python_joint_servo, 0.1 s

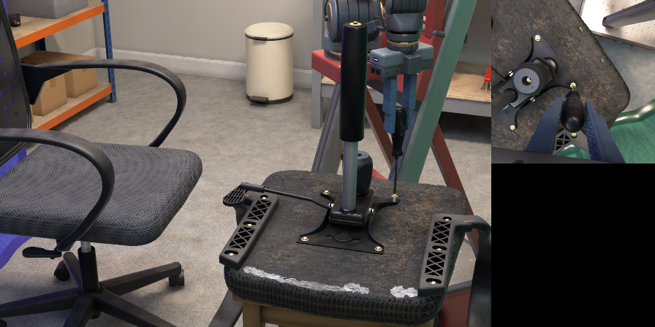R joints -72 14 114 0 51 -24, 253 476 810, 0 1 -100, -99 -10 0, 33. Torso joints 435. Camera 1140 1846 1443, -34 -85 -41, -93 38 -2
arm.servo_j([-1.254, 0.249, 1.994, 0.004, 0.887, -0.424])
arm.gripper.move(0.033)
torso.move(0.435)

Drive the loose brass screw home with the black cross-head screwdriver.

arm.servo_j([-1.257, 0.250, 1.996, 0.002, 0.882, 0.092])
arm.gripper.move(0.023)
